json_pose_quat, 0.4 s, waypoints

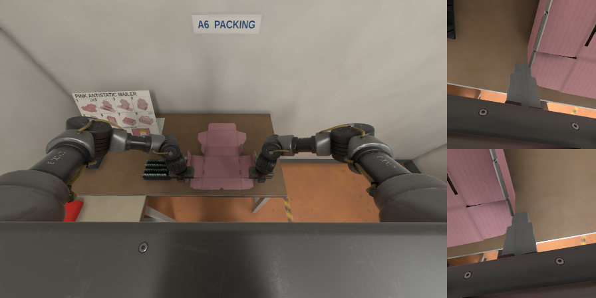R 414 -178 840, 0 0 -100, 0 -100 0, 0. L 415 198 840, 0 0 -100, 0 -100 0, 0. Base. Head 0 58. Camera 119 0 1618, 53 0 -85, 0 -100 0
{"right": {"position": [0.414, -0.178, 0.840], "rotation": [0.001, 1.000, 0.000, -0.001], "gripper": 0.000}, "left": {"position": [0.415, 0.198, 0.840], "rotation": [0.000, 1.000, 0.000, 0.002], "gripper": 0.000}, "base": [0.000, 0.000, 0.000], "head": [0.002, 1.010]}

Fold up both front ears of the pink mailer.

{"right": {"position": [0.413, -0.178, 0.819], "rotation": [-0.002, 1.000, -0.001, -0.001]}, "left": {"position": [0.414, 0.198, 0.819], "rotation": [0.001, 1.000, -0.001, 0.003]}, "base": [0.000, 0.000, -0.001]}
